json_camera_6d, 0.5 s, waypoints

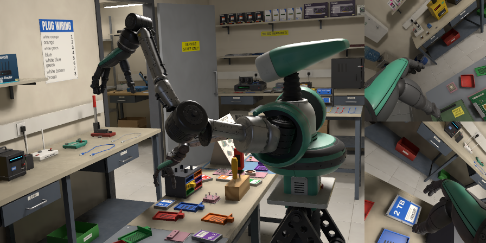R -80 299 2123, 5 98 18, -86 -4 50, 80, tips 15 -1 124, 23 93 125, 6 94 125, -10 40 66, -21 39 59. L -204 -99 1397, 6 98 18, 91 2 -41, 96, tips 15 12 123, 21 -106 124, 4 -106 125, -13 -107 122, -28 -104 102. Base. Camera 763, -6 -98 -18
{"right": {"position": [-0.080, 0.299, 2.123], "rotation": [-0.503, 0.179, -0.846, -0.863, -0.043, 0.504], "gripper": 0.080, "thumb": [0.015, -0.001, 0.124], "index": [0.023, 0.093, 0.125], "middle": [0.006, 0.094, 0.125], "ring": [-0.010, 0.040, 0.066], "little": [-0.021, 0.039, 0.059]}, "left": {"position": [-0.204, -0.099, 1.397], "rotation": [0.408, -0.188, 0.894, 0.911, 0.022, -0.411], "gripper": 0.096, "thumb": [0.015, 0.012, 0.123], "index": [0.021, -0.106, 0.124], "middle": [0.004, -0.106, 0.125], "ring": [-0.013, -0.107, 0.122], "little": [-0.028, -0.104, 0.102]}, "base": [0.000, 0.000, 0.000]}

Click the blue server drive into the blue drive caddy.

{"right": {"position": [-0.079, 0.384, 2.125], "rotation": [-0.451, 0.187, -0.872, -0.891, -0.034, 0.453], "gripper": 0.080, "thumb": [0.015, -0.001, 0.124], "index": [0.023, 0.093, 0.125], "middle": [0.006, 0.094, 0.125], "ring": [-0.010, 0.040, 0.065], "little": [-0.021, 0.039, 0.059]}, "left": {"position": [-0.204, -0.098, 1.397], "rotation": [0.408, -0.188, 0.894, 0.911, 0.022, -0.411], "gripper": 0.096, "thumb": [0.015, 0.012, 0.123], "index": [0.021, -0.106, 0.124], "middle": [0.004, -0.106, 0.125], "ring": [-0.013, -0.107, 0.122], "little": [-0.028, -0.104, 0.102]}, "base": [0.000, 0.000, 0.000]}
